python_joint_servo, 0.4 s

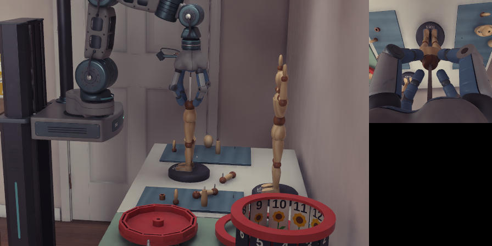R joints 60 -53 -1 111 0 70 -48, 453 -182 255, 0 0 -100, 76 65 0, 45, tips 0 -32 157, 32 0 157, 0 32 157, -32 0 157. Torso joints 587. Base. Camera 620 -1902 631, -10 96 -25, 99 11 1
arm.servo_j([1.045, -0.923, -0.019, 1.943, 0.000, 1.217, -0.833])
arm.gripper.move(0.045)
arm.move_thumb(0.000, -0.032, 0.157)
arm.move_index(0.032, 0.000, 0.157)
arm.move_middle(0.000, 0.032, 0.157)
arm.move_ring(-0.032, 0.000, 0.157)
torso.move(0.587)
base.move(0.000, 0.000, 0.000)

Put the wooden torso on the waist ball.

arm.servo_j([0.989, -0.867, -0.070, 1.736, -0.001, 1.477, -0.833])
arm.move_index(0.033, 0.000, 0.157)
arm.move_ring(-0.033, 0.000, 0.157)
